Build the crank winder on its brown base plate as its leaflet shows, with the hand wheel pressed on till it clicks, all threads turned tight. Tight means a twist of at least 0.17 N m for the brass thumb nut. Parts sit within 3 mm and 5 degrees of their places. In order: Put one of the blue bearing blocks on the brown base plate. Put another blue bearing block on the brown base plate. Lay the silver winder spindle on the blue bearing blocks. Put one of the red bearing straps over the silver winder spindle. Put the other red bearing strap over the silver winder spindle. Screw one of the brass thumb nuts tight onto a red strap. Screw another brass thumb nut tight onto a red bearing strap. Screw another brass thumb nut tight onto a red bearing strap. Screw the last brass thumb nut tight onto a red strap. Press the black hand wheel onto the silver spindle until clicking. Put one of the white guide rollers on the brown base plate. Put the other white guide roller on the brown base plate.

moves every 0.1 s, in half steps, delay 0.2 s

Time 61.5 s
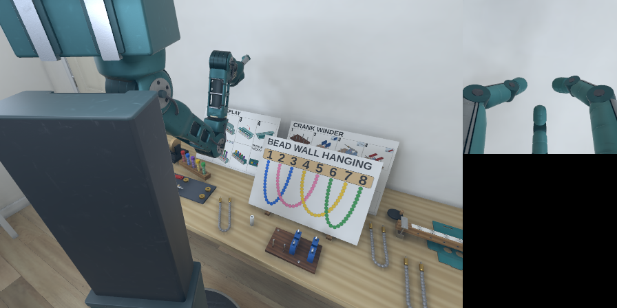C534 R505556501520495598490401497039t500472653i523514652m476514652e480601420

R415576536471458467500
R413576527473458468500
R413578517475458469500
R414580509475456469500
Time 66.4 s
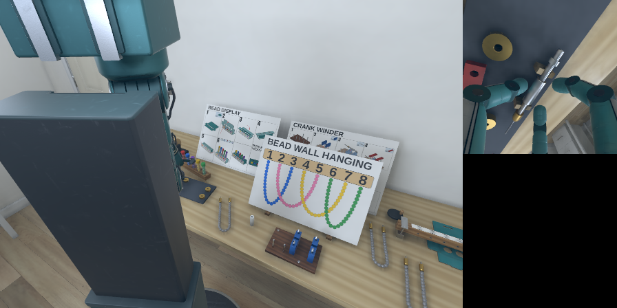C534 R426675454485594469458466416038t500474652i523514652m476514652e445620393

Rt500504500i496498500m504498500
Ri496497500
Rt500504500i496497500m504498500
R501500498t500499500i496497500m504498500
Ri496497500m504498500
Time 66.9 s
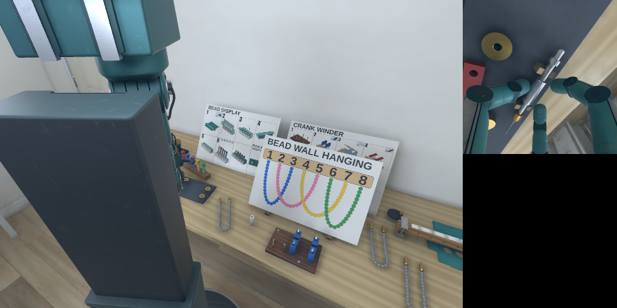C534 R426676454485594470458466416033t500476652i521512653m478513652e445620393

Ri495497500m504498500
Ri495497500m504498500
Ri495497500m504498500
Ri495497499m504498500
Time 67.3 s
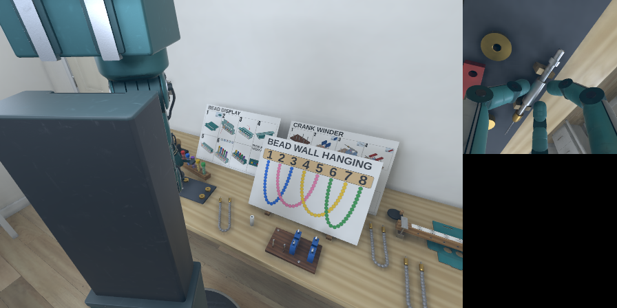C534 R426676454485594469458466416025t500476652i516509653m483510652e445620393

Ri495497499m504498500
Ri495497500m504498500
Rm504498500
Ri496498500m504498500
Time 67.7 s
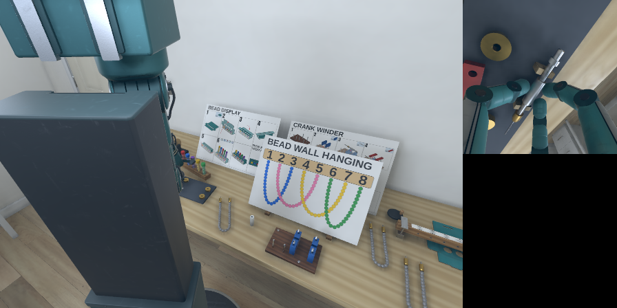C534 R426676454485594469458466416017t500476652i510506652m487508652e445620393

Ri495497499m504498500
Rm504498500
Rm504497500
Ri497498498m502499499
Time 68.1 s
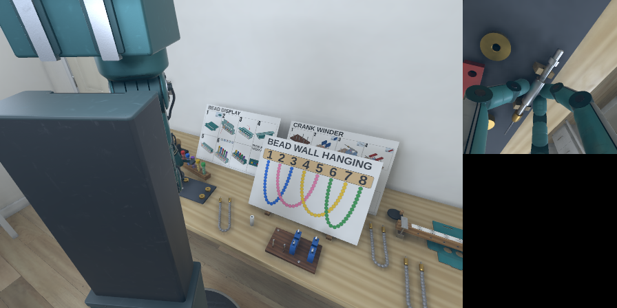C534 R426676454485594469458466416012t500476652i507504653m491505653e445620393

Rt500504499i493496496m506497496
Rt500507497i489493493m510494493
Rt500509497i487493492m511494493
hold
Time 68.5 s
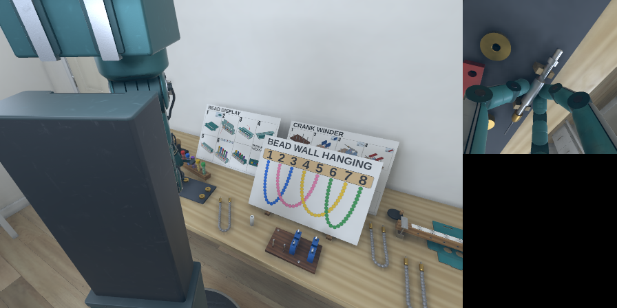C534 R426676454485594469458466416009t500476652i506504653m493504652e445620393

hold
R500472507503504502500
R500444519507510504500
R502424542512524510500
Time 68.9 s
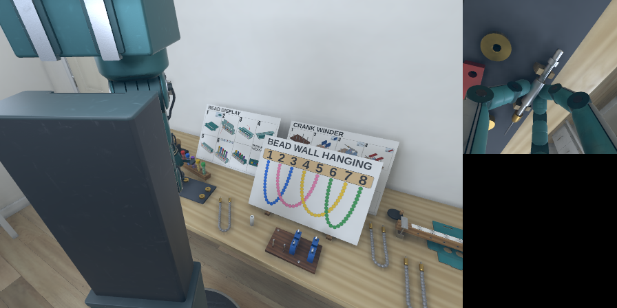C534 R426675454485594469458466416008t500477652i506503653m493504652e445620393

R507416559515536517500
R513410572520542520500
R516406575522544521500
R523404572524546522500
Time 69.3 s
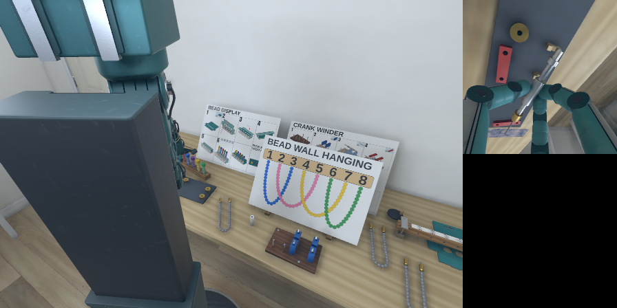C534 R426662462474595481447469421008t500477652i506503653m493504652e446619397

R530402567523546524500
R535402560523544524500
R539400558524542522500
R543398551524540522500
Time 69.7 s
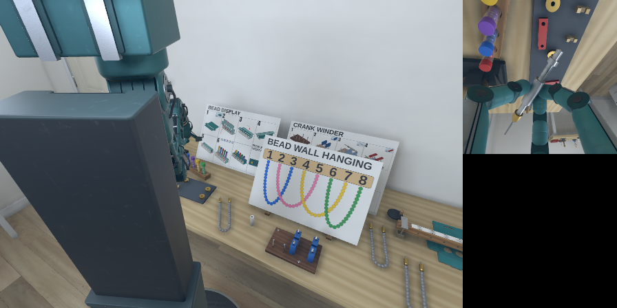C534 R431642478457590508428471436008t500477652i506503653m493504652e449616404

R547396545524540522500
R552398538524538522500
R557398534525538523500
R562402530525540523500
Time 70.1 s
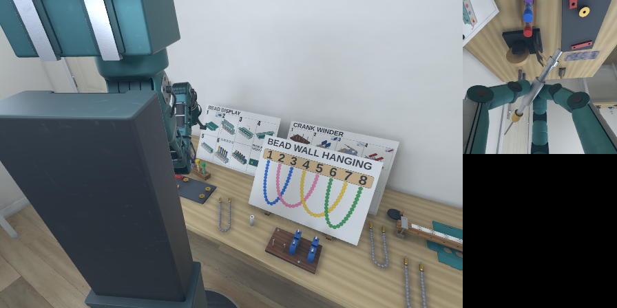C534 R441617491450576540416467457008t500477652i506503653m493504652e453613411

R568404527524542525500
R577408521523542527500
R582412517522542528500
R587418513522542528500
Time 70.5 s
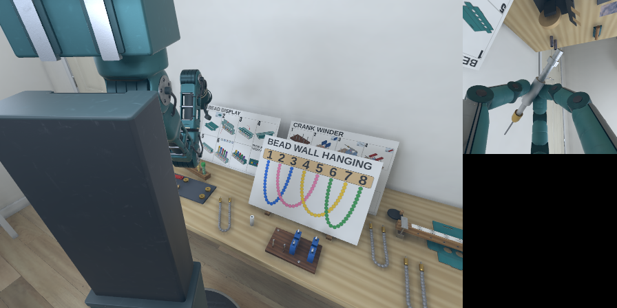C534 R455596498454558567412458476008t500477652i506503653m493504652e459609416

R592424509522542528500
R598430503522544528500
R601436498521544530500
R606442494521542530500
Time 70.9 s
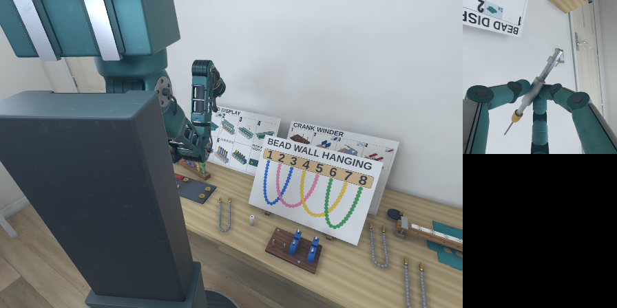C534 R474579500468537587418443494008t500477652i506503653m493504652e467606419

R609448489519542529500
R611454483519542529500
R609458478521542530500
R610462473521542530500
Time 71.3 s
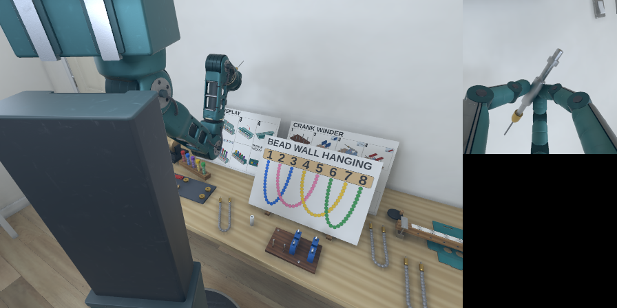C534 R497566499491518598433426508008t500477652i506503653m493504652e476603420

R612466467519542529500
R609470461519540529500
R607474455519540529500
R606478449519540529500
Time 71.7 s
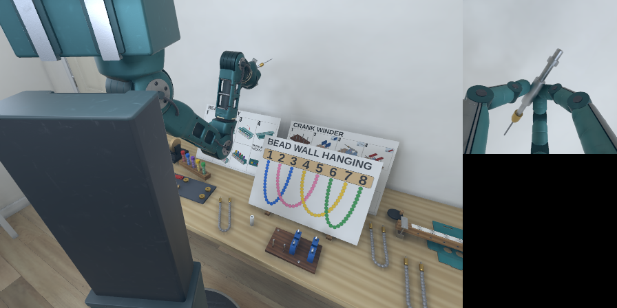C534 R518559494515506599451414513008t500477652i506503653m493504652e485601417

R604482446519540529500
R603486440520540527500
R602490435520540527500
R596496429520540527500
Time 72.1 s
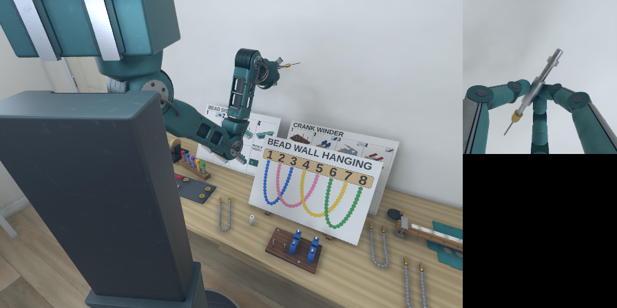C534 R541554483542499591474404511008t500477652i506503653m493504652e494598413

R594500425520540527500
R590504423520538527500
R588508419519538529500
R583516415518540528500
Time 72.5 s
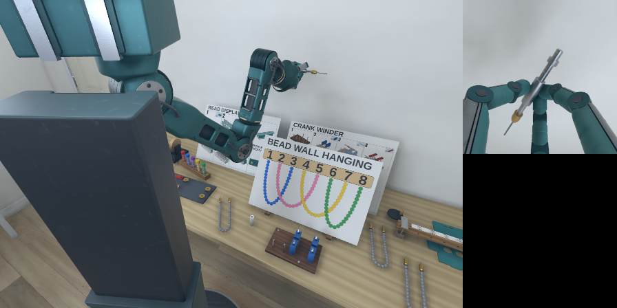C534 R565553466570497572498400498008t500477652i506503653m493504652e501597408

R579526415518540528500
R572534413517538530500
R569540411517538530500
R562548411515538529500
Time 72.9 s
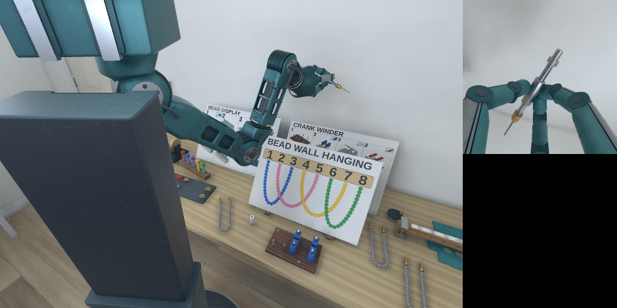C534 R583558447587505550516403482008t500477652i506503653m493504652e507595401

R557558411514538530500
R549564413513536532500
R544570414513536532500
R535576416510536533500
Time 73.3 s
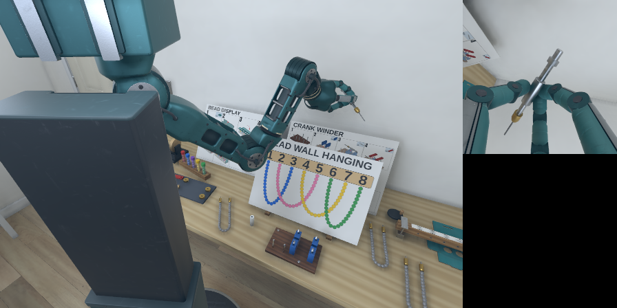C534 R595567430594519529528410468008t500477652i506503653m493504652e511595394

R528582416510534533500
R520586420510534533500
R512590422507534533500
R504590424507532533500
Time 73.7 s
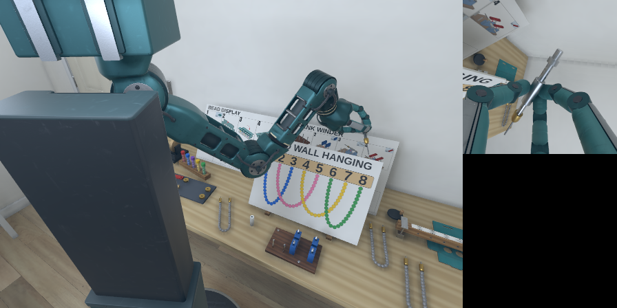C534 R603586409591542505539422450008t500477652i506503653m493504652e513595387

R499592423507532533500
R492592424507534533500
R484590425507534533500
R477590425507534533500
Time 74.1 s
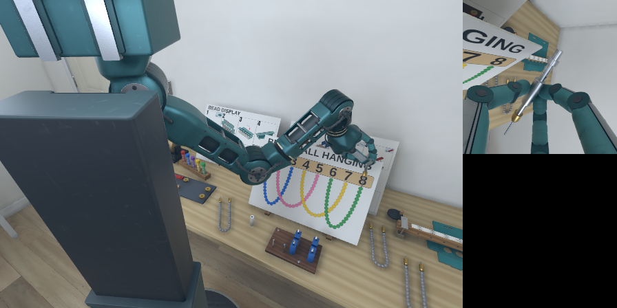C534 R604607392577563487542436436008t500477652i506503653m493504652e513597380

R469588426507536533500
R461588427507536533500
R456584431506536532500
R453580436506536532500
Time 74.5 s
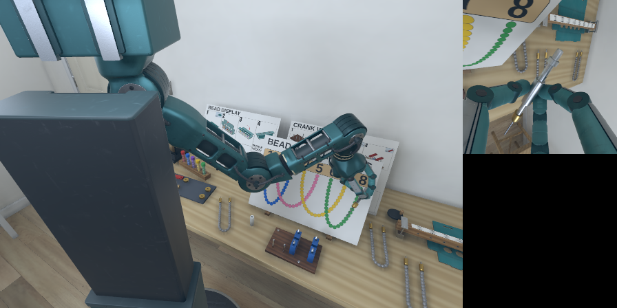C534 R598626376555580474538449422008t500477652i506503653m493504652e513598374

R455566445505532529500
R469540466503520518500
R489514488
hold
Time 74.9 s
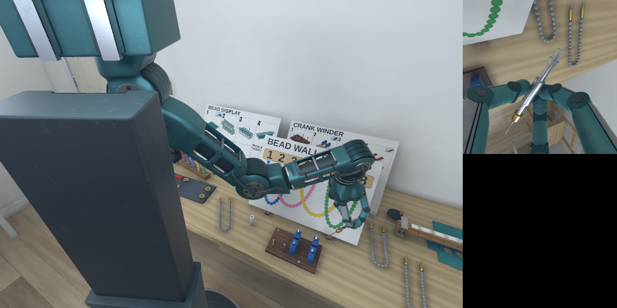C534 R588641365531589468529459413008t500477652i506503653m493504652e512599369

R499498502
R496502500500500500500
R481520485502510508500
R467538469504520517500
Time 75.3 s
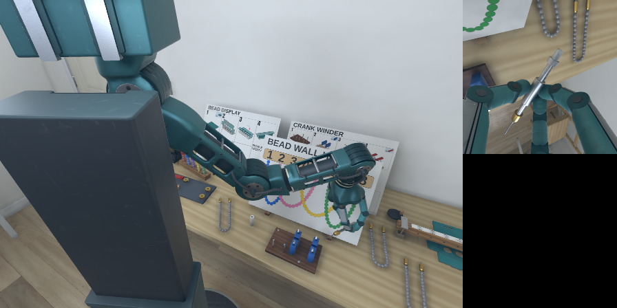C534 R587643363528590467527460412008t500477652i506503653m493504652e511599368

R462540466504522519500
R465534473503518518500
R471526482501514513500
R480518487502510508500
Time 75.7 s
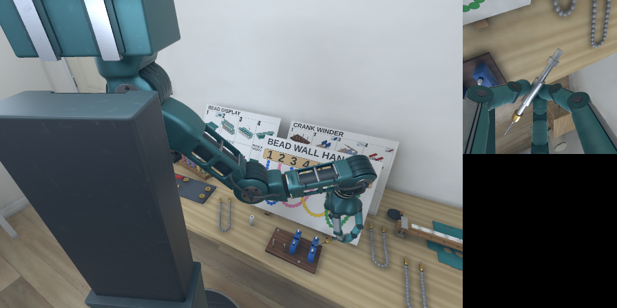C534 R580650358513593467520465409008t500477652i506503653m493504652e511600366

R488508492501506506500
hold
R500498500
hold
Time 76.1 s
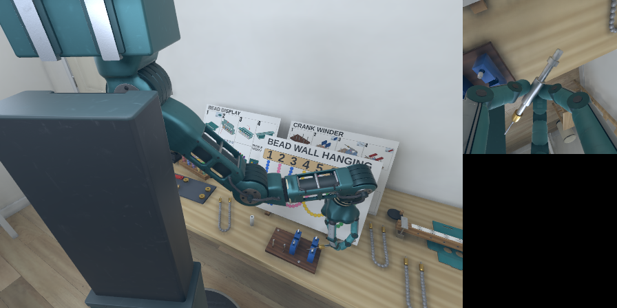C534 R576653355506594467516466407008t500477652i506503653m493504652e510600364

hold
R500488500e500490500
R500472500e500474500
R500458500e500462500
R498454499e500458500
R498460499e499458502
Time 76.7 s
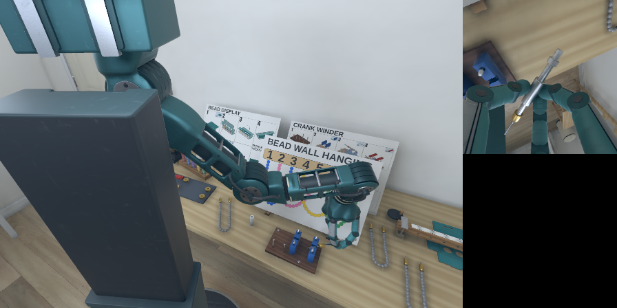C534 R576652355506594467516466407008t500477652i506503653m493504652e510598364

R500476500e499470502
hold
hold
hold
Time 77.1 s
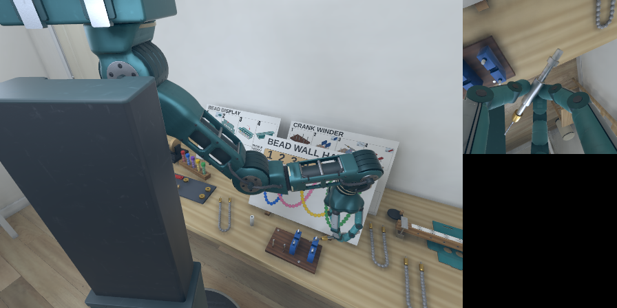C534 R576643355506594467516466407008t500477652i506503653m493504652e510590364

hold
B501500500
B509500499
B522500497
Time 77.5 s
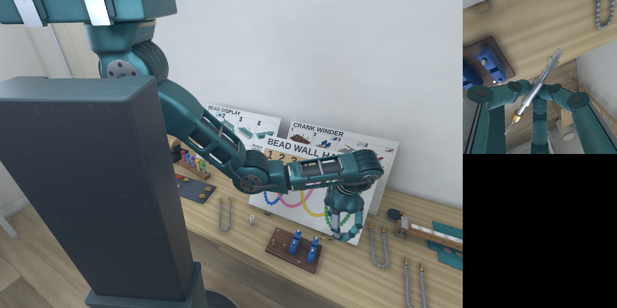C534 R576643355506594467516466407008t500477652i506503653m493504652e510590364

R500498504 B531500500
B528501506
B516501507
hold
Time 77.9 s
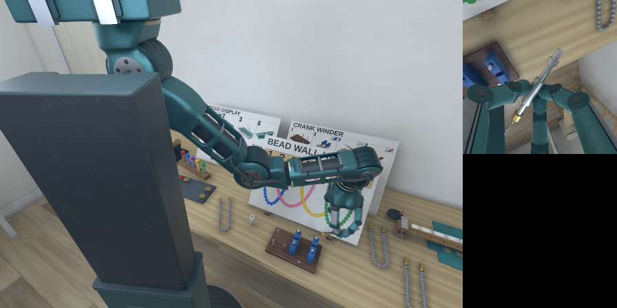C534 R577643360505594467514467407008t500477652i506503653m493504652e511590370

hold
R497498482
hold
hold
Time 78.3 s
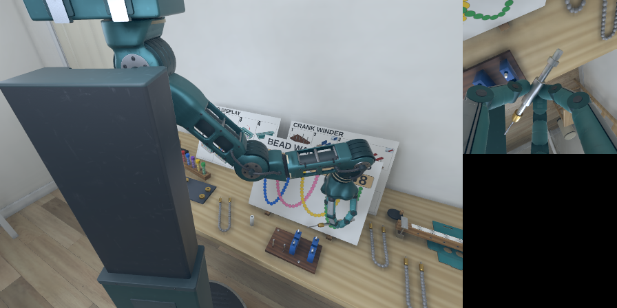C534 R577643366505594467515466407008t500477652i506503653m493504652e512590375

hold
hold
hold
hold
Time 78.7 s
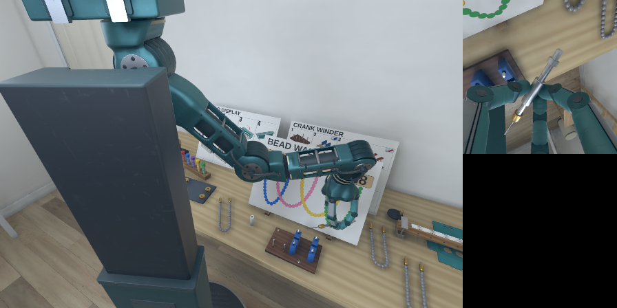C534 R578643366505594467515466407008t500477652i506503653m493504652e512590375

R480514497500514500500 B500500500
R465530504500528500500
R450542509500542500500
R445544506498552499500
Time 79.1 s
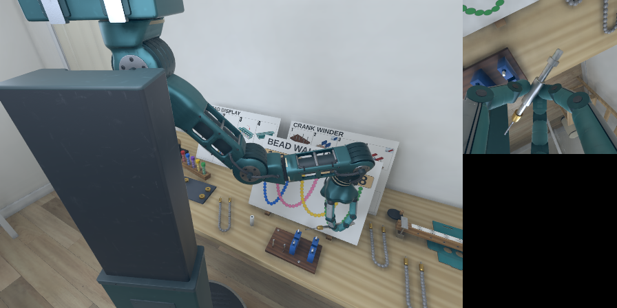C534 R575645365503594467509466406008t500477652i506503653m493504652e511591375

R440548502500556500500
R443548500501554498500
R451546500501546498500
R461540502500536500500
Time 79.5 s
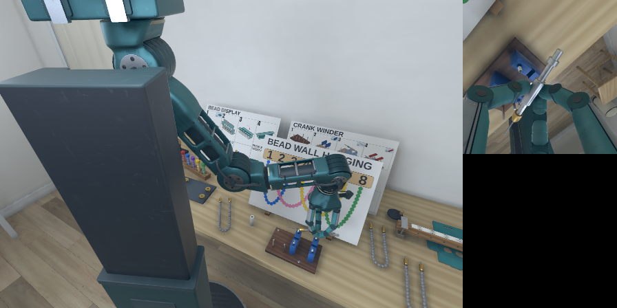C534 R563655366491594468474466409008t500477652i506503653m493504652e500599376

R477534502500522500500
R489528503498512499500
R496518500
hold
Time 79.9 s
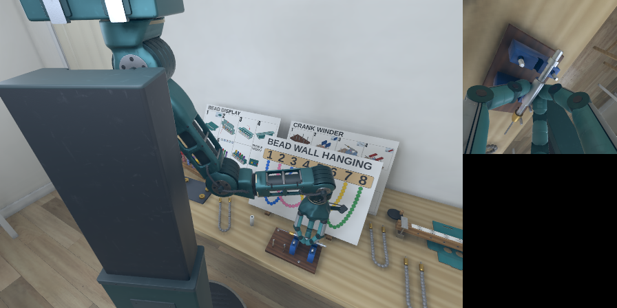C534 R556662366484594471455467417008t500477652i506503653m493504652e492604377

hold
hold
R501498506502500501500
R504500509
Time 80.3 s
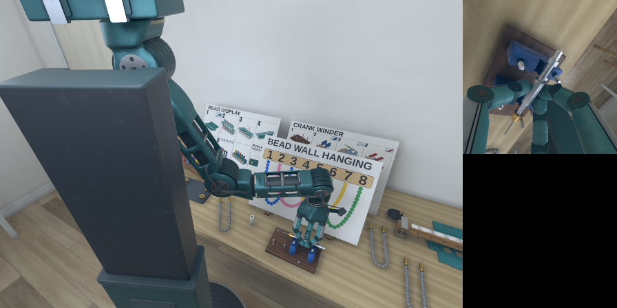C534 R556665366484594470453466418008t500477652i506503653m493504652e491604377

R503502507
R501504503
R500504500
R500506500
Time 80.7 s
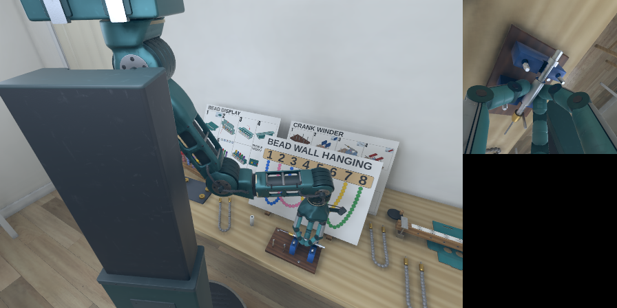C534 R556665367483594471453466418008t500477652i506503653m493504652e492604377

R500506500
R500508500
R500508500
R500506500
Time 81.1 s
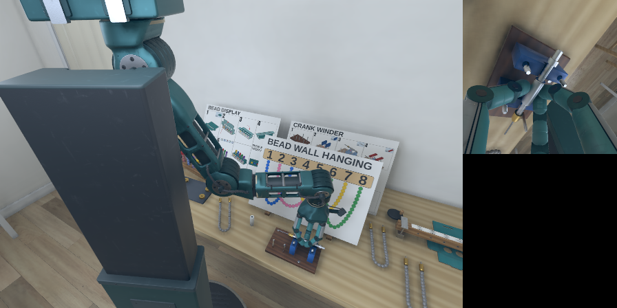C534 R556666367483594471453466418008t500477652i506503653m493504652e492604377

R500504500
R500504500
R499504502
hold
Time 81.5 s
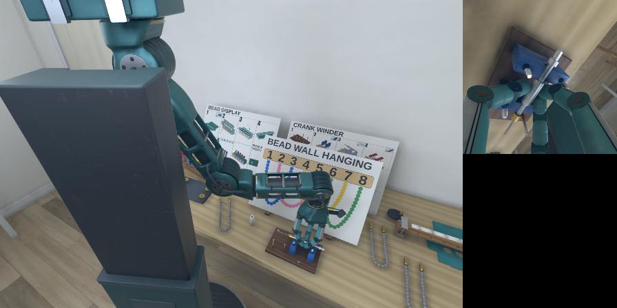C534 R556668367483594471453466418008t500477652i506503653m493504652e492603377

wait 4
R500500500
hold
hold
R502498501
R502496504
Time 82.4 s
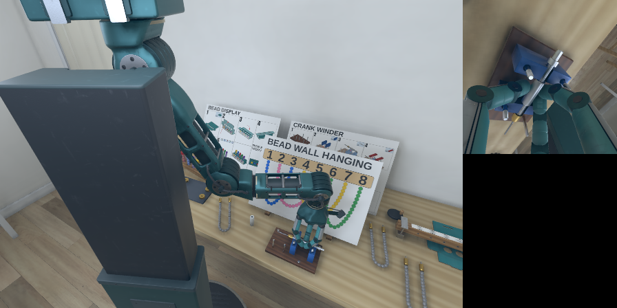C534 R556668368483594471453466418008t500477652i506503653m493504652e492604377

R502494504
R501488506
R504476509
R507464511i487493492
R504462505
